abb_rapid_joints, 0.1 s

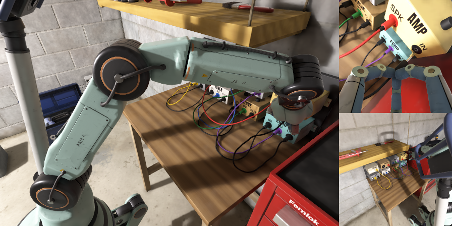R joints 33 19 72 41 57 21, 634 -230 148, 57 17 -80, 35 -93 5, 1, tips 0 -8 134, 7 4 129, -7 7 134. Torso joints 8. Base. Camera 96 -428 535, 40 70 -60, 84 -53 -6
MoveAbsJ [32.7,19.2,72.0,41.0,56.6,21.1], vmax, fine, tool0;
g_MoveTo 1.5;
Set_thumb [0.0,-8.5,133.7];
Set_index [7.0,4.0,129.4];
Set_middle [-7.1,6.5,134.3];
Set_torso [7.8];
Set_base [0.0,0.0,0.0];

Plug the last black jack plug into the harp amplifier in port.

MoveAbsJ [32.2,21.3,67.9,39.6,59.0,22.7], vmax, fine, tool0;
g_MoveTo 0.0;
Set_thumb [0.0,-2.2,129.3];
Set_index [5.7,3.1,128.9];
Set_middle [1.8,-0.4,127.2];
Set_base [0.1,0.0,0.0];
